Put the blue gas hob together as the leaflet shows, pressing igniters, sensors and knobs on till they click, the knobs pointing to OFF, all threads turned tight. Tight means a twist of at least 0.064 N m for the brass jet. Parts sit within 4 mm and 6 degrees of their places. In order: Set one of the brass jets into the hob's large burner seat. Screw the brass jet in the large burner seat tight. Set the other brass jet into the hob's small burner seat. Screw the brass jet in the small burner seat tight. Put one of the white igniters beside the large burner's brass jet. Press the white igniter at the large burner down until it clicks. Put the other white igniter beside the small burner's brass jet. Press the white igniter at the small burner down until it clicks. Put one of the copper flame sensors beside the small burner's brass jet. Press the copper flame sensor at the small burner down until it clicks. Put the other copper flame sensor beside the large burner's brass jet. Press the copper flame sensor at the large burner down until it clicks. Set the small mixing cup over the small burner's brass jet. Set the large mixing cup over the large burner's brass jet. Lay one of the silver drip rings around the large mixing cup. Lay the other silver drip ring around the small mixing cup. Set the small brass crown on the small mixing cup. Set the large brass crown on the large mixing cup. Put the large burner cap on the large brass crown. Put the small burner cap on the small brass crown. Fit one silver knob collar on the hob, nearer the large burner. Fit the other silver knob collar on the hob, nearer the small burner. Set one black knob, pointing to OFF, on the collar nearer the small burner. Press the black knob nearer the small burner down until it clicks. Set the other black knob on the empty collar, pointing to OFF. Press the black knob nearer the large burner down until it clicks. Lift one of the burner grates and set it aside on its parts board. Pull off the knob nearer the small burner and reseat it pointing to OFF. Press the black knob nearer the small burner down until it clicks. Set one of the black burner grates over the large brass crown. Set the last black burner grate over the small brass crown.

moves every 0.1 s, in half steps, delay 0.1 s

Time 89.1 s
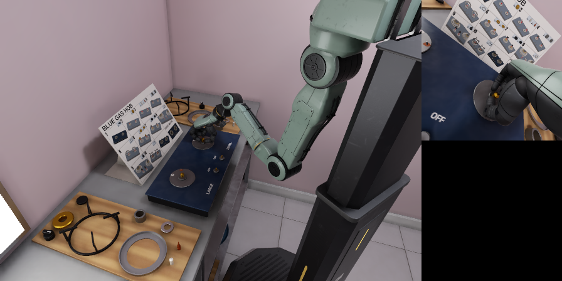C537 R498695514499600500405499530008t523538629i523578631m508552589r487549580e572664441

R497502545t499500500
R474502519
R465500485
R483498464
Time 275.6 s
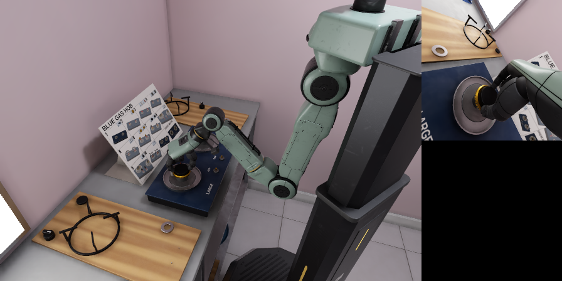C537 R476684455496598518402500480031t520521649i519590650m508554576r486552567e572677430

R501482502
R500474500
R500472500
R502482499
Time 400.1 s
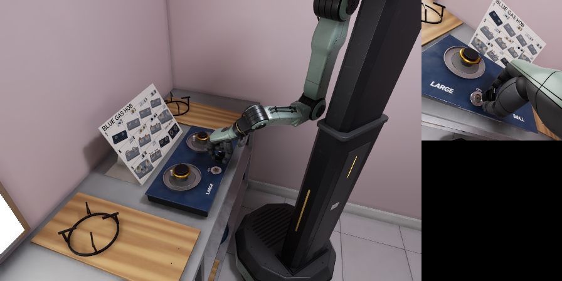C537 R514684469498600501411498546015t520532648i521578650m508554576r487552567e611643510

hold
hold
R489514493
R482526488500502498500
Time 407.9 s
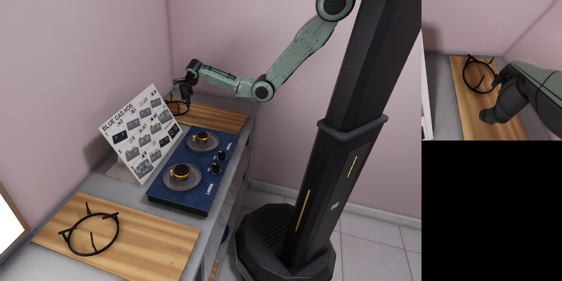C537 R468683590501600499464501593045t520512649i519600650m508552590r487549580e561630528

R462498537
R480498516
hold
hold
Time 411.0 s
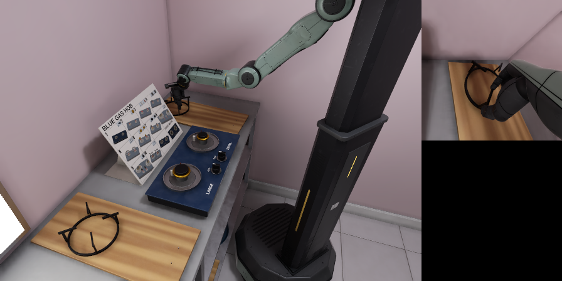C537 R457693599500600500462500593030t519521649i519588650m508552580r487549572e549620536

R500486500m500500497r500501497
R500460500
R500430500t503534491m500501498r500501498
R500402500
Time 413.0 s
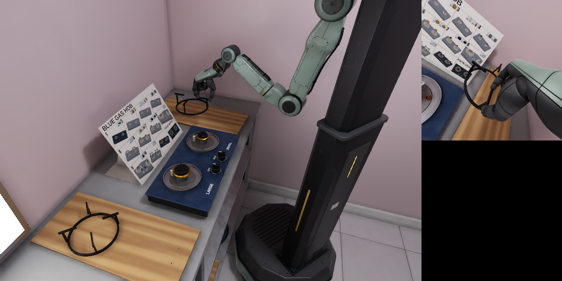C537 R498662558500600500404500529031t519522649i519589650m508554576r487552568e595642514

R531500438498464502500
R529498438498464502500
R525498439500462500500
R521500441500462500500
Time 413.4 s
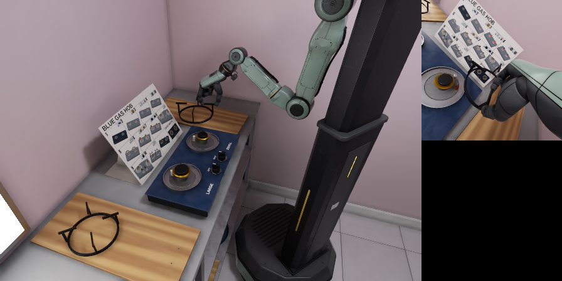C537 R504662546500600501400500505031t519522648i519589650m508554576r487552568e600643511

R517498442498462500500
R517498442498462500500
R515498442498464500500
R516500444498466500500
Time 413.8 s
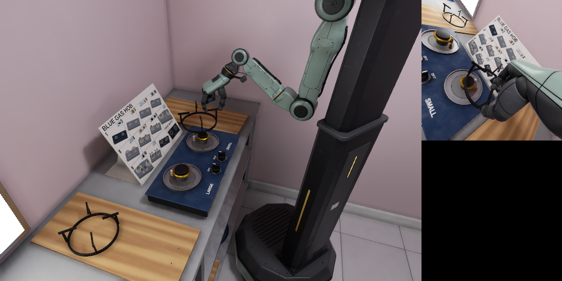C537 R508662533500600501403501476031t519522648i519589650m508554576r487552568e603643509

R512498450498468500500
R510498463498476500500
R505498477498486502500
R503500492498494502500
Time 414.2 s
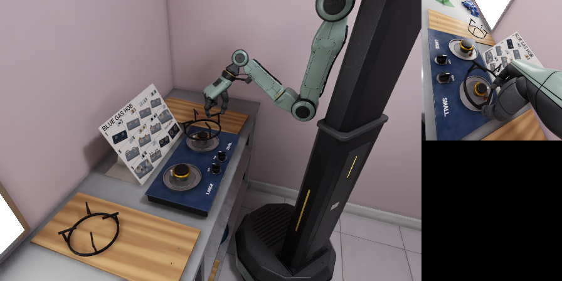C537 R510662523500600501410500456031t519522648i519589650m508554576r487552568e605643508

hold
hold
hold
R502516500496500504500
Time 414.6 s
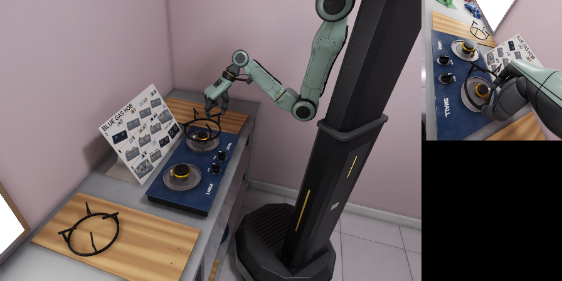C537 R511662523500600501411500455031t519522648i519589650m508554576r487552568e605643508

R506534501495500507500
R506542501
R504542502498500504500
R502542500
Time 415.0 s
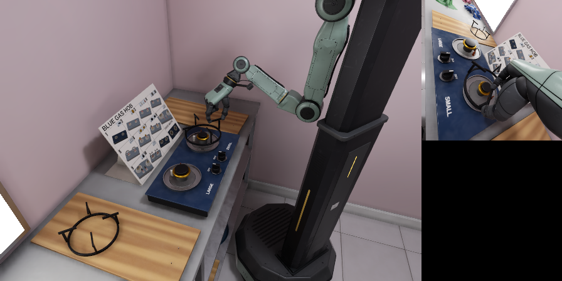C537 R511670523498600498411497455031t519522648i519589650m508554576r487552568e609643506

R500538500
R500530500
R502522500
R502518500
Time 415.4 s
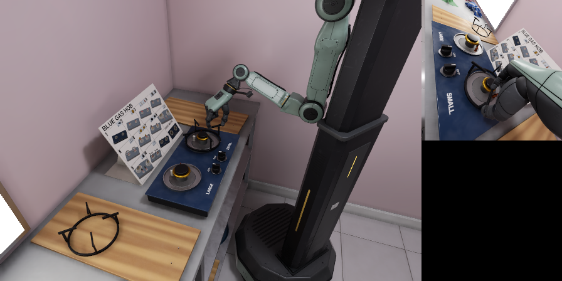C537 R511679523497600498411496455031t519522648i519589650m508554576r487552568e612643504

R502514500
R502508500
hold
hold
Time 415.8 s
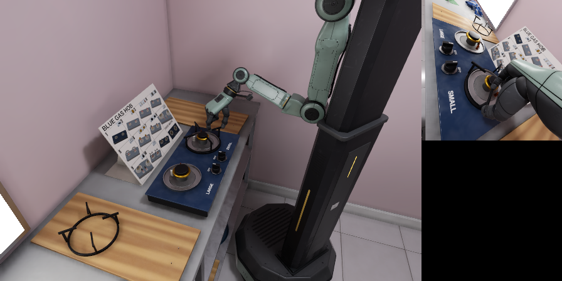C537 R512681523497600498411496455031t519522648i519589650m508554576r487552568e613643504

hold
R500474500
R500448500
R500434500
R500430502
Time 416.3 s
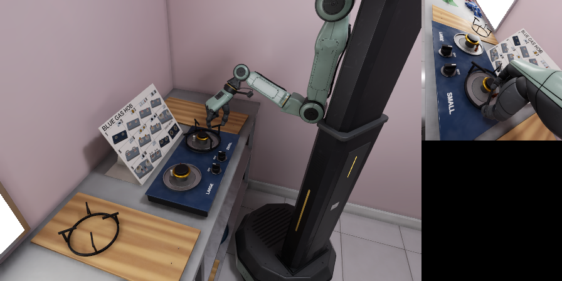C537 R512674523497600498411496455031t519522648i519589650m508554576r487552568e611643505

R500430516
R502436536
R504466568
R505496594
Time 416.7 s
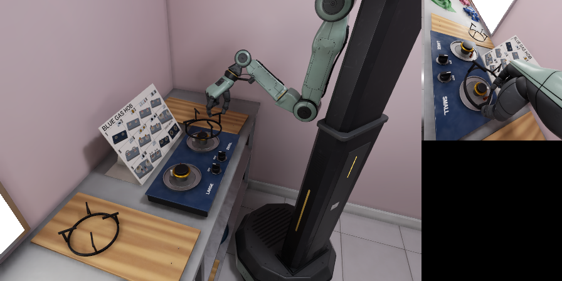C537 R512660529496600498411496455031t519522648i519589650m508554576r487552568e603643509

R506510604
R506510606
R508508604
R508508602
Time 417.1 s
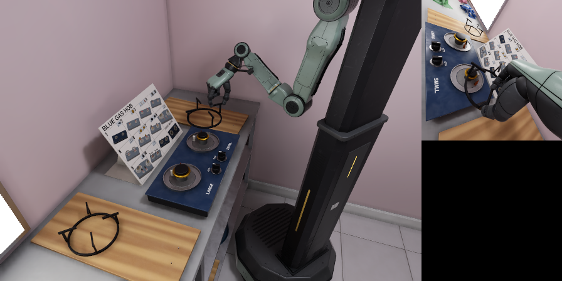C537 R513661549496600498411496455031t519522648i519589650m508554576r487552568e597643516

R508510602
R506508604
R506508604
R508510602
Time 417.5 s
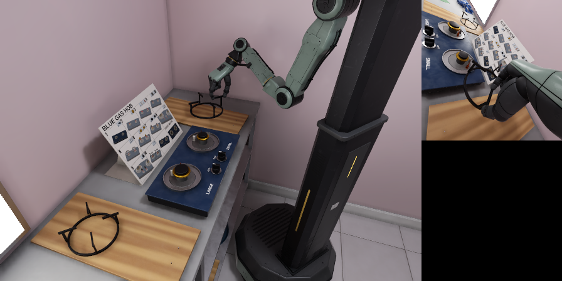C537 R515664575496600497411496455031t519522648i519589650m508554576r487552568e589638532

R507516596
R506526588
R503546564
R502566538
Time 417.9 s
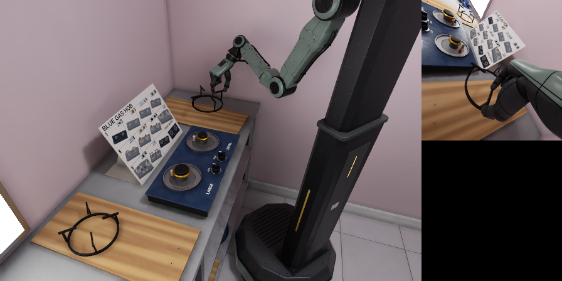C537 R517670596497600497411496455031t519522648i519589650m508554576r487552568e586634544

R502578516
R500578502
R500564496
R500546496
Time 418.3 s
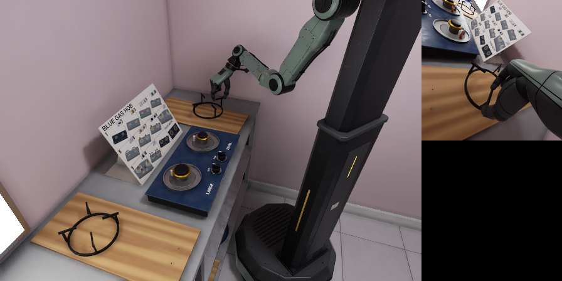C537 R517686599497600497411496455031t519522648i519589650m508554576r487552568e586634545

R500532498
R500524498
hold
R500502498
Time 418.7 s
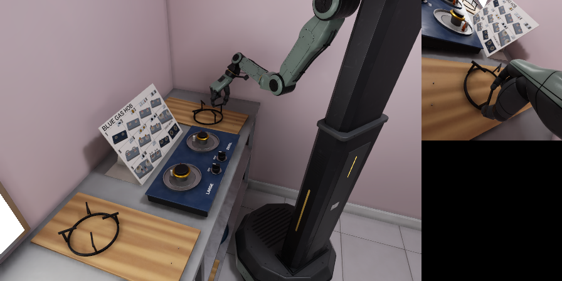C537 R517693599497600498411496455031t519522648i519589650m508554576r487552568e586634544

hold
hold
R500502500500502500500t502524495i504474494
Rt500508499i501491499
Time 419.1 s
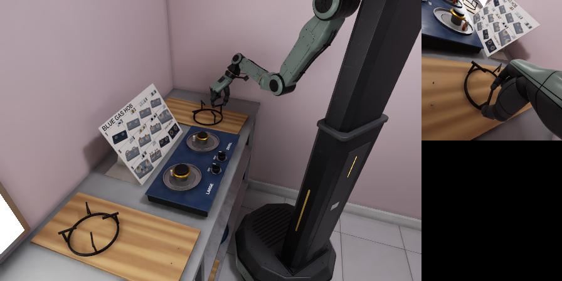C537 R517693599497600499411497455031t519522648i519589650m508554576r487552568e586634544

Rt500499500i500501500
hold
hold
R500496500t500499500i501500500
R500476500t500497500i500502500
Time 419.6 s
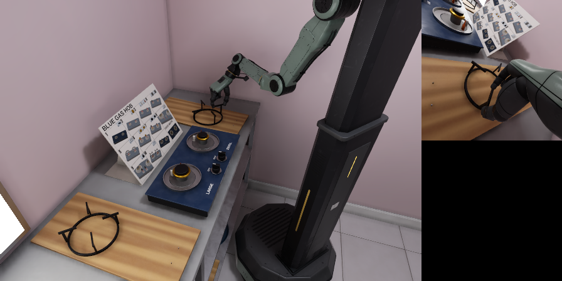C537 R517693599497600498410496456034t519520649i519592650m508554576r487552568e586634544

R500452498t501507499i501494499m499498514r500496512
R494440483500506500500t503523496i503478496m500498511r500497509
R485444461500512498500t504540489i506462489m500500506r500499505
R476464434500522498500t500496501i499504501m500501504r500500504
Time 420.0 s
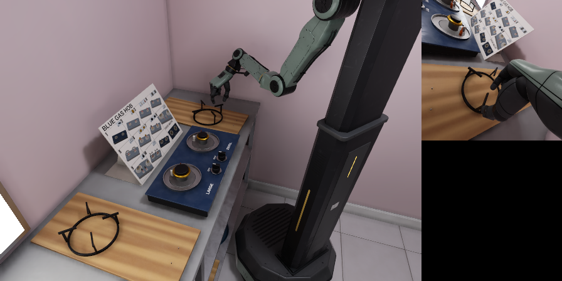C537 R516683597497600499409497459013t520533647i521578648m508552586r487549577e587636540

R470486413500532496500t498485504i497516504m500500503
R469496403500534496500t498477506i496523506m500500503
R470494401500534498500i499508501m500500501
R476494402500534500500t500497500
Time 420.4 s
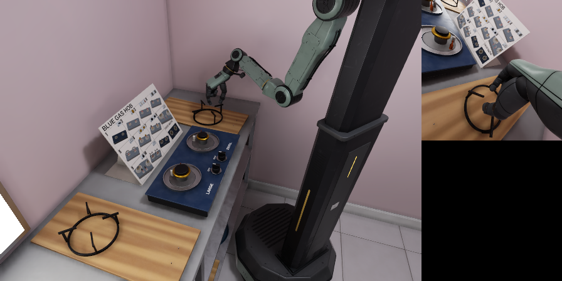C537 R510680580499600499403499478023t519527649i520586650m508552589r487548580e592640527

R480496402500534500500
R484496401500534500500
R489494403500534500500
R493494408498534500500
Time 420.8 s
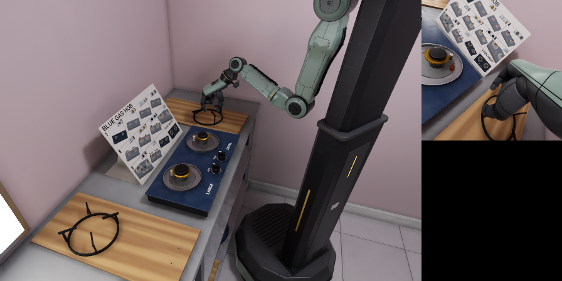C537 R506678558500600500400500504027t519524649i520588650m508552589r487548580e602643511

R498496412498532502500
R500496415498528502500
R505496419498526500500
R507496423498526500500
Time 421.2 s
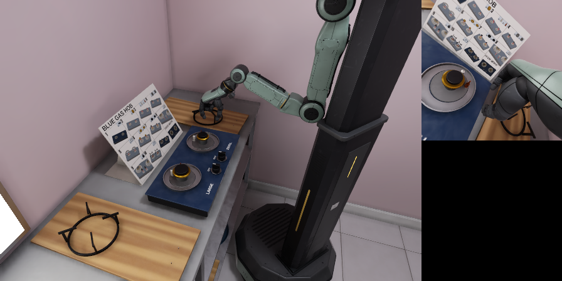C537 R505677538500600500404500529028t519524649i520588650m508552589r487548580e613643505

R509496424498526500500
R511494424498524500500
R515496426500524500500
R519496425500524500500
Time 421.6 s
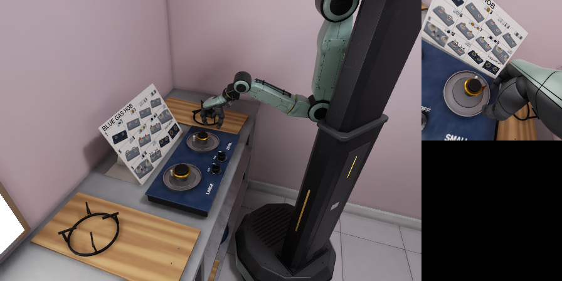C537 R507676518499600500413500549028t519524649i520588650m508552589r487548580e619643507

R521496425498522500500
R523498423498522500500
R525498423498522498500
R527500424500520498500
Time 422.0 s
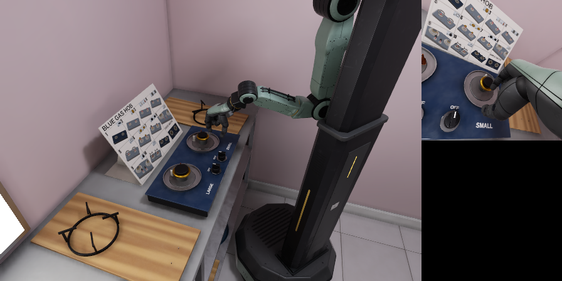C537 R513675501498600501423498564028t519524649i520588650m508552589r487548580e618643510

R526510427500520498500
R521522439498518498500
R512534466498510498500
R505536487
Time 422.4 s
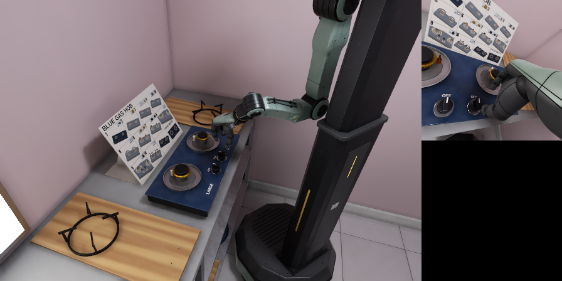C537 R517677488498600501432497574028t519524649i520588650m508552589r487548580e614643510

hold
R500504500
hold
hold
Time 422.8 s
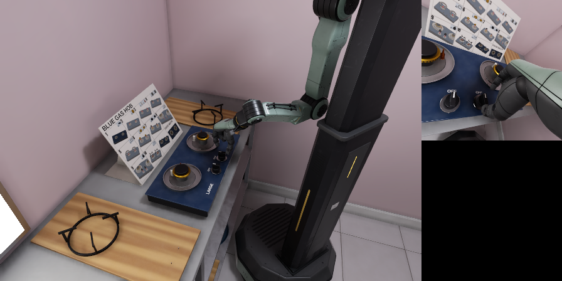C537 R518681486498600501433499574028t519524649i520588650m508552589r487548580e614643511

R498516500
R498530502502500500500
R500536502
R500534500
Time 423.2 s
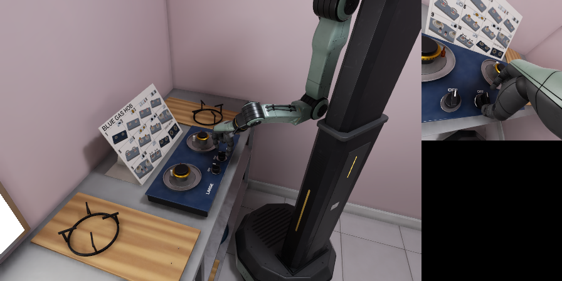C537 R518686486499600501433498574028t519524649i520588650m508552589r487548580e614643511

R500530500
R500524500
R500514500
hold
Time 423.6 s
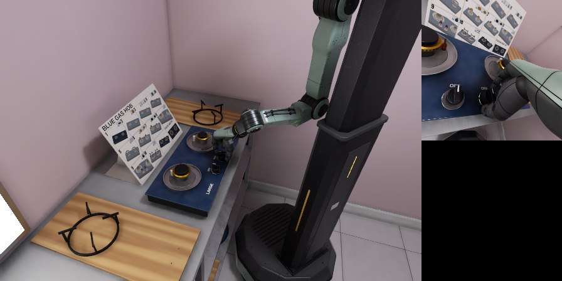C537 R518692486499600502433498574028t519524649i520588650m508552589r487548580e615643511

hold
Rt500503500i499498500
Rt500506500i500495500
Ri500495500
Rt500505500i501494500
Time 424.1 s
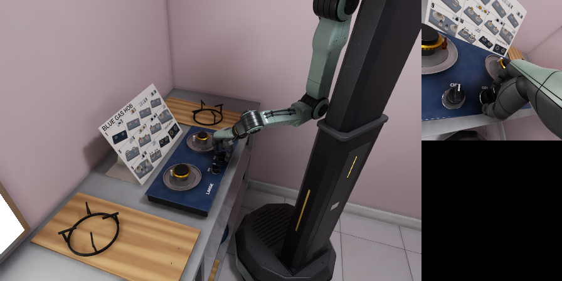C537 R518692486499600501433498574022t519528649i520586650m508552589r487548580e615643511

Rt500504500i501494500
Rt500504500i500494500
Rt500504500i500497500
Rt501514497i502485496m500500499r500500498
Rt503529490i505471489m500500496r500500496
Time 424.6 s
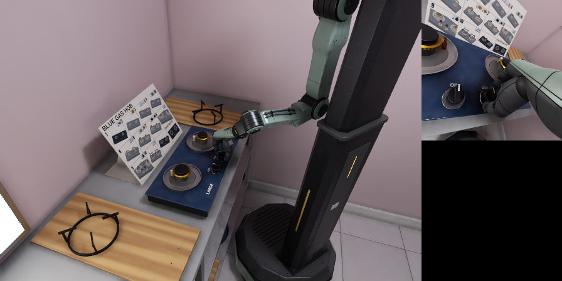C537 R518692486499600501433498574015t519532649i520580650m508552589r487548580e615643511

Rt505540483i508460482
Rm500500496r500500496
Rt505540483i508460482m500500496r500500497
Rm500500496r500500497
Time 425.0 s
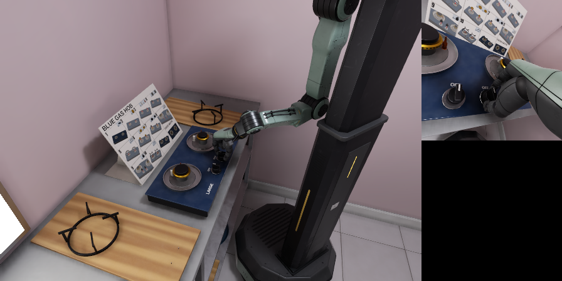C537 R518693486499600502433498574012t519534648i520578650m508553585r487548575e615643511

Rm500500496r500500497
hold
Rm500500496r500501497
hold
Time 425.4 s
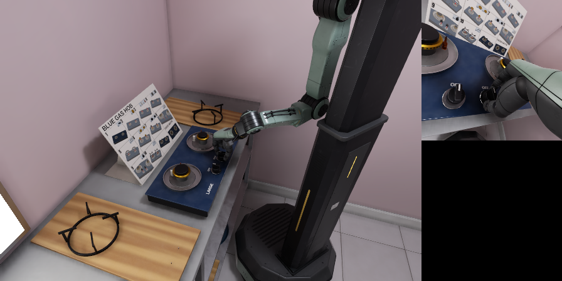C537 R518693486499600502433498574012t519534648i520578650m508553580r487549572e615643511

Rm500501497r500501497
hold
R500496502m500501498r500501498
R500494502
Rr499502499
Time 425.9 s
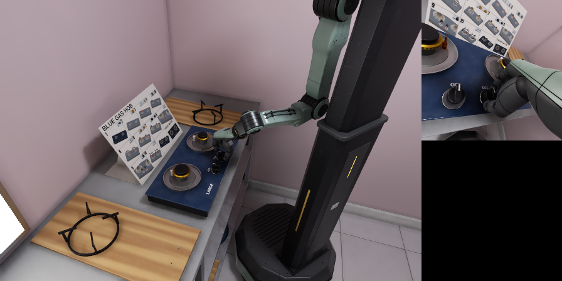C537 R518693486499600502433498574013t519534648i520578650m508554575r487550568e615643511

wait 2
R500486500
R500480500
R500480500
hold
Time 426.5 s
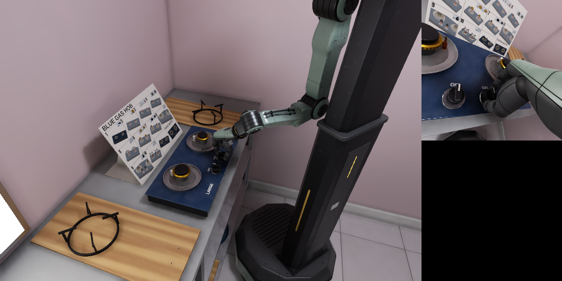C537 R518692486499600502433498574013t519534648i520578650m508554575r486552567e615643511

hold
hold
hold
hold
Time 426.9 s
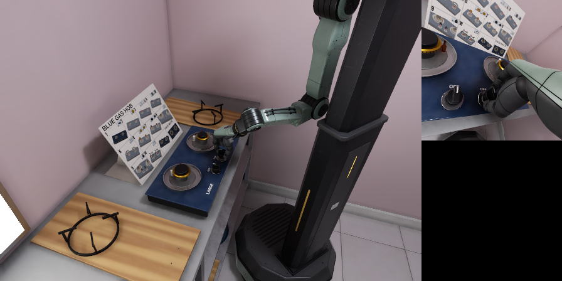C537 R518690486499600501433498574013t519534648i520578650m508554575r486552567e615643511

hold
hold
hold
R500502500
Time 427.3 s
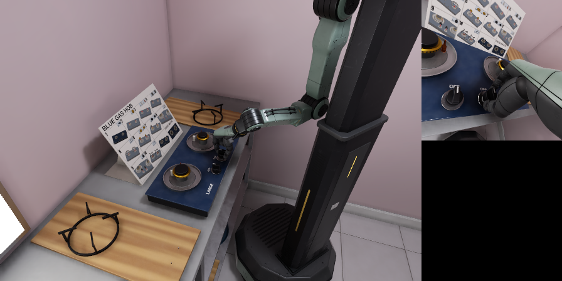C537 R518690486499600501433498574013t519534648i520578650m508554575r486552567e614643511

hold
hold
hold
R500500500500502500500t504533487i506466486
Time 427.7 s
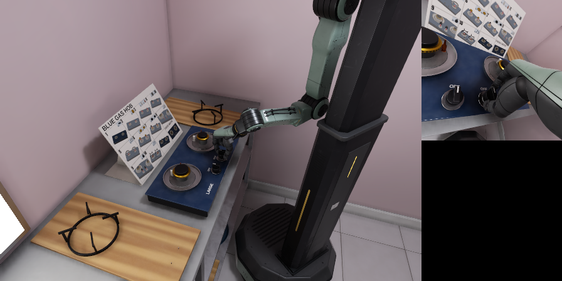C537 R518690486499600501433498574013t519534648i520578650m508554575r486552567e615643511

R500500500500506500500t503528491i505471490
R500506500500510500500t503524492i504475491
R500512500500510500500t502521494i501477493
R500508500500506500500t502519494i502479493
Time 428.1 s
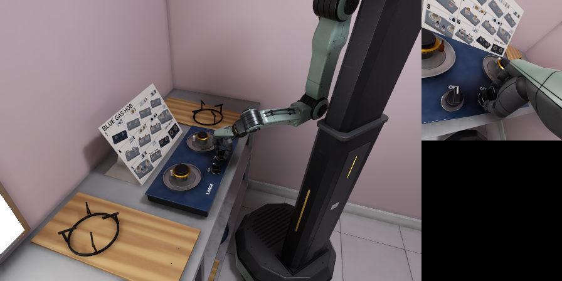C537 R518691486499600501437498578013t519534648i521579650m508554575r486552567e613643510

Rt502518495i502480494
Rt502517496i503482495
Rt502516496
Rt502516496i503483495
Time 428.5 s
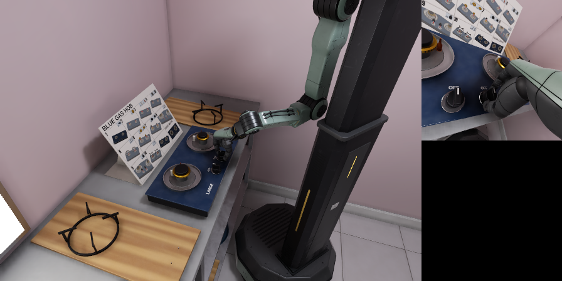C537 R518692486499600501439498579014t520533648i520579650m508554575r486552567e613643510

R500500500500498500500t501515496
R500500500500494500500t501512497i502488497
Rt500504499i500496499
Rt500499500i499500500
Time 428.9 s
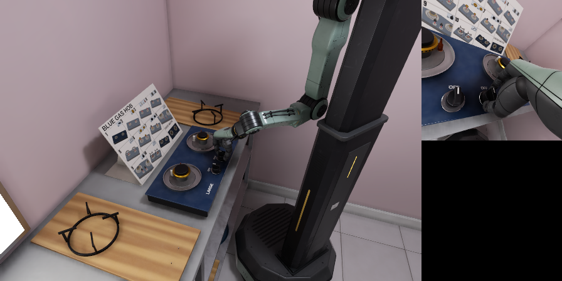C537 R518692486499600502437498578014t520533648i521579650m508554575r486552567e613643510

Ri500501500
Rt500499500
Ri500501500
Rt500497500i500502500
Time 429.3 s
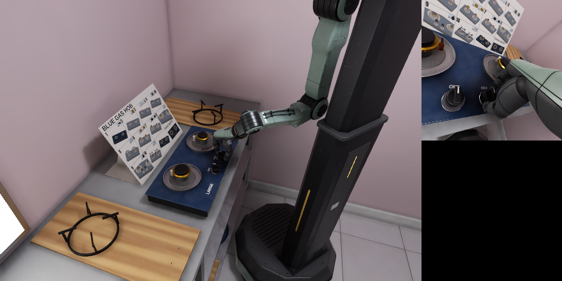C537 R518692486499600501437498577017t520531649i521581650m508554575r486552567e614643511

Rt500493500i499507500m500499504r500499503
Rt500494500m500499507r501497507
Rt500497500i499504500m500501508r501497508
Rm500500507r500498508
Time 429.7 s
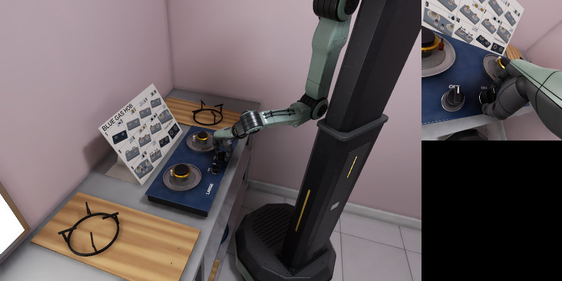C537 R518692486499600501437498577026t519525649i520587650m508553580r486550572e614643511

Ri500499500m499500507
R500496500m499500503r500500504
R502478500m500500503
R500458500m500500502
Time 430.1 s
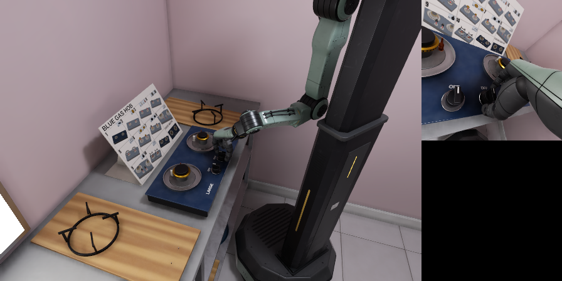C537 R518691486499600502437498577026t519525649i520587650m508553587r486548579e614643511

R500454500
R500462500
R500478500m500500501
hold
